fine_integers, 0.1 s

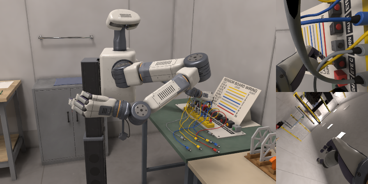R -102 -527 451, -76 60 25, -60 -79 7, 12, tips 15 28 125, 15 66 125, 6 44 74, -10 40 66, -22 39 59. L 739 407 97, 46 65 -60, -86 50 -11, 0, tips 12 -41 124, 26 -52 126, 7 -44 64, -10 -41 57, -21 -41 52. Base. Camera 58 -1311 710, 6 96 -29, 100 -7 0
-10201,-52706,45128,-15677,6130,20816,1212,1513,2771,12460,1520,6589,12531,648,4377,7382,-999,4045,6620,-2162,3880,5907,73874,40708,9709,-11750,19212,4432,0,1189,-4089,12417,2604,-5219,12550,659,-4417,6350,-1012,-4074,5703,-2142,-4059,5171,0,0,0

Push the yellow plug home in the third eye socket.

-9911,-52457,45283,-15664,6164,20838,1239,1500,2808,12469,1516,6583,12533,642,4387,7403,-1001,4048,6582,-2127,3898,5918,73549,41133,7903,-11762,19396,4640,0,1646,-5690,11867,1856,-4025,12002,659,-4460,6339,-1010,-4224,5656,-2141,-4158,5124,-6,15,2
